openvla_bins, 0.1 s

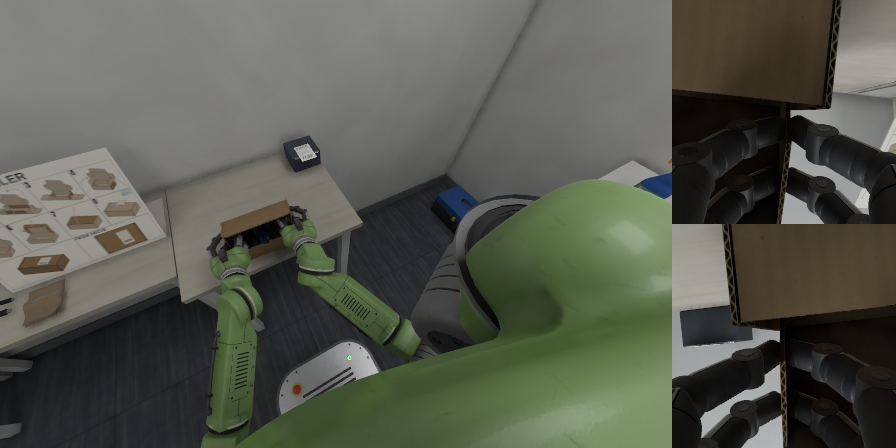R -143 -28 723, -39 -54 75, -92 27 -28, 0, tips 18 -7 146, 18 6 146, -18 6 146, -18 -7 145. L -317 46 677, -45 -51 73, -86 46 -21, 0, tips 19 8 146, 18 -5 145, -18 -8 146, -18 5 145. Base. Camera 1466, 0 -56 -83

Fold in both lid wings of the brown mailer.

128 128 128 128 128 128 0 128 128 128 128 128 128 128 128 128 128 128 128 128 128 128 128 128 128 0 128 128 128 128 128 128 128 128 128 128 128 128 128 128 128
